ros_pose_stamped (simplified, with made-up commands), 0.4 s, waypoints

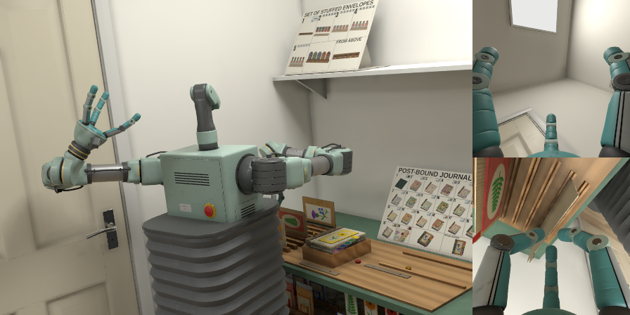R 413 79 166, 6 16 -99, -97 23 -2, 21, tips 0 -19 147, 16 10 146, -16 9 146. L -262 80 680, 53 -39 75, 43 -64 -64, 142, tips 0 82 147, 71 -41 147, -71 -41 147. Base. Camera -1237 -1199 756, 74 64 -17, 64 -76 -11
right_pose: {position: {x: 0.4127, y: 0.0789, z: 0.1665}, orientation: {x: -0.619, y: 0.781, z: 0.043, w: 0.073}}
right_gripper: {position: 0.0212}
right_thumb: {thumb_x: 0.0000, thumb_y: -0.0189, thumb_z: 0.1467}
right_index: {index_x: 0.0158, index_y: 0.0096, index_z: 0.1464}
right_middle: {middle_x: -0.0159, middle_y: 0.0094, middle_z: 0.1463}
left_pose: {position: {x: -0.2622, y: 0.0803, z: 0.6798}, orientation: {x: -0.200, y: 0.292, z: -0.883, w: 0.307}}
left_gripper: {position: 0.1421}
left_thumb: {thumb_x: 0.0000, thumb_y: 0.0820, thumb_z: 0.1466}
left_index: {index_x: 0.0711, index_y: -0.0411, index_z: 0.1465}
left_middle: {middle_x: -0.0711, middle_y: -0.0411, middle_z: 0.1465}
base: {forward: 0.0000, left: 0.0000, turn_left: 0.000}

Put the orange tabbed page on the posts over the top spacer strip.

right_pose: {position: {x: 0.4135, y: 0.0828, z: 0.1464}, orientation: {x: -0.615, y: 0.783, z: 0.045, w: 0.076}}
right_gripper: {position: 0.0126}
right_thumb: {thumb_x: 0.0000, thumb_y: -0.0139, thumb_z: 0.1467}
right_index: {index_x: 0.0118, index_y: 0.0066, index_z: 0.1464}
right_middle: {middle_x: -0.0119, middle_y: 0.0074, middle_z: 0.1463}
left_pose: {position: {x: -0.2622, y: 0.0805, z: 0.6798}, orientation: {x: -0.200, y: 0.292, z: -0.883, w: 0.308}}
